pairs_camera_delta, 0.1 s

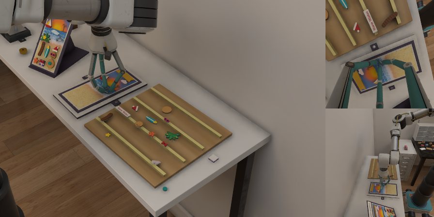R -180 -67 1465, -1 78 63, -97 -15 17, 16, tips 0 -15 200, 13 7 199, -12 7 199. Base. Camera 925, 0 -76 -65

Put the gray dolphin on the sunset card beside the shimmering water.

position x=+0 y=-8 z=-7 grip=+2 thumb thumb_x=+0 thumb_y=+0 thumb_z=+0 index index_x=+0 index_y=+0 index_z=+0 middle middle_x=-3 middle_y=+1 middle_z=+1 | base forward=+0 left=+0 turn_left=+0.0
